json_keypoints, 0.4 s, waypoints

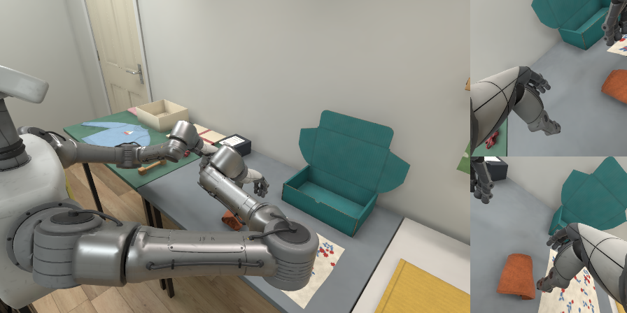R 623 -116 113, 0 0 -100, 100 1 0, 82, tips 11 2 133, 25 100 135, 6 100 135, -11 100 131. L 620 86 111, 0 0 -100, -100 -1 0, 81, tips 11 -2 134, 24 -99 135, 7 -99 135, -11 -100 132. Base. Camera 103 -657 724, 56 66 -51, 77 -64 1
{"right": {"points": [623.5, -116.1, 232.9, 572.6, -116.6, 112.9, 674.1, -115.2, 112.8], "thumb": [10.7, 2.2, 133.4], "index": [25.1, 99.9, 135.3], "middle": [6.4, 99.9, 134.9], "ring": [-11.3, 100.1, 131.3]}, "left": {"points": [620.0, 86.6, 231.2, 569.7, 85.8, 111.2, 670.4, 86.4, 111.2], "thumb": [10.7, -2.2, 133.8], "index": [24.4, -99.0, 135.3], "middle": [6.8, -99.2, 135.0], "ring": [-10.9, -99.5, 131.7]}, "base": [0.0, 0.0, 0.000]}

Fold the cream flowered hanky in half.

{"right": {"points": [622.9, -118.1, 233.1, 571.9, -118.3, 113.1, 673.6, -116.8, 113.0], "thumb": [10.7, 1.8, 133.4], "index": [24.8, 100.1, 135.3], "middle": [6.3, 100.2, 134.7], "ring": [-11.3, 100.4, 131.1]}, "left": {"points": [619.6, 85.0, 232.0, 569.3, 84.3, 112.0, 670.0, 84.9, 112.0], "thumb": [10.8, -2.8, 133.8], "index": [24.4, -99.2, 135.2], "middle": [6.8, -98.9, 135.0], "ring": [-10.9, -99.7, 131.7]}, "base": [2.0, -118.4, 0.037]}
